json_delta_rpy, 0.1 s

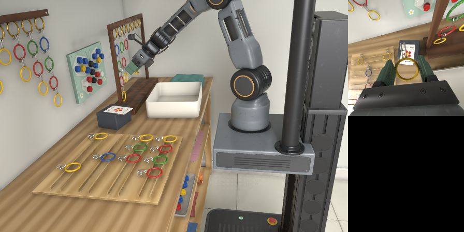R 565 -167 260, 74 10 -67, 3 -99 -11, 54. Base. Camera 96 1028 580, 22 -89 -40, -98 -21 -7

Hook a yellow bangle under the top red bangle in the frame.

{"arm": {"position": {"x": 1.6, "y": -23.4, "z": 6.2}, "rotation": {"roll": 0.3, "pitch": -3.3, "yaw": -0.4}, "grip": 0.53}}
